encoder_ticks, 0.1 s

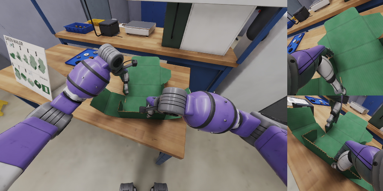R joints 76 37 -68 131 34 -90 76, 403 -22 57, -15 16 -98, 98 13 -13, 0, tips 15 39 123, 18 52 124, 4 51 123, -12 49 121. L joints 78 24 -43 96 35 -97 52, 570 94 88, -20 -12 -97, -97 -12 21, 96, tips 15 19 119, 21 -113 120, 4 -114 122, -13 -114 117. Torso joints 401. Base. Head 0 50. Camera 172 0 476, 64 0 -77, 0 -100 0
2908,2464,1280,3539,2434,1026,2912,0,15,39,123,18,52,124,4,51,123,-12,49,121,2940,2318,1556,3136,2445,943,2637,96,15,19,119,21,-113,120,4,-114,122,-13,-114,117,401,0,0,2048,2048,2617

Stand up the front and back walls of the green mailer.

2902,2464,1274,3529,2430,1032,2910,0,17,68,109,20,37,117,4,47,121,-12,47,121,2919,2335,1558,3193,2434,933,2658,96,16,20,119,21,-113,120,4,-113,121,-13,-114,117,400,0,0,2048,2048,2616
